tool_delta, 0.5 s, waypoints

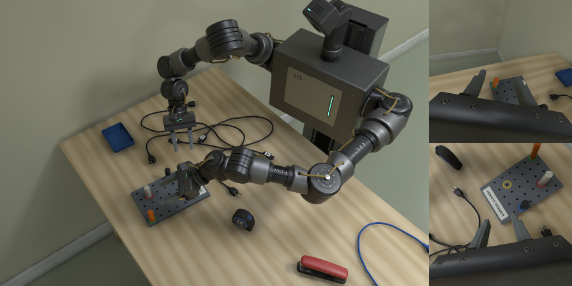R -149 1098 957, 9 86 -49, -98 0 -18, 44. L -199 1057 735, -86 51 -9, -11 0 99, 60. Base. Camera 2003, -3 75 66, 100 4 0

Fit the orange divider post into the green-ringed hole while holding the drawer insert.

done
